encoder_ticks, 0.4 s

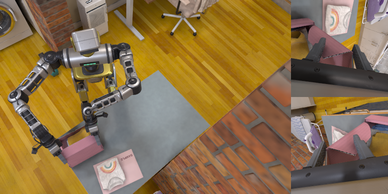R joints 85 45 -71 80 79 -63 -88, 638 -218 228, 58 31 -75, -63 -41 -66, 62. L joints 103 6 -97 82 63 -85 -5, 568 -14 228, 64 13 -75, 75 8 66, 62. Torso joints 437. Base. Camera 922 80 1546, -39 16 -90, 21 97 8
3014,2561,1236,2957,2953,1330,1050,62,3225,2113,945,2979,2765,1085,1996,62,437,0,0,2048

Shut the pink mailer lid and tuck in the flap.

2973,2626,1247,3054,2919,1405,1084,62,3231,2106,919,3045,2705,1066,2070,62,437,0,0,2048
